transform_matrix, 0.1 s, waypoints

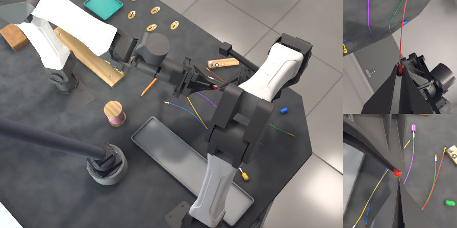R 341 -77 121, -34 48 -81, 84 55 -2, 2. L 324 -47 121, 51 -77 -38, 77 20 61, 11. Camera -44 -473 1073, 22 40 -89, 77 -64 -9
right matrix: -0.431 0.837 -0.335 0.341 0.687 0.546 0.480 -0.077 0.585 -0.023 -0.811 0.121; gripper: 0.002
left matrix: 0.394 0.767 0.507 0.324 0.599 0.204 -0.774 -0.047 -0.697 0.609 -0.379 0.121; gripper: 0.011

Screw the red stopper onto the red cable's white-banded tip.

right matrix: -0.433 0.836 -0.336 0.341 0.686 0.548 0.479 -0.076 0.585 -0.023 -0.811 0.121; gripper: 0.000
left matrix: 0.839 0.194 0.508 0.325 0.543 -0.316 -0.778 -0.046 0.010 0.929 -0.371 0.122; gripper: 0.009
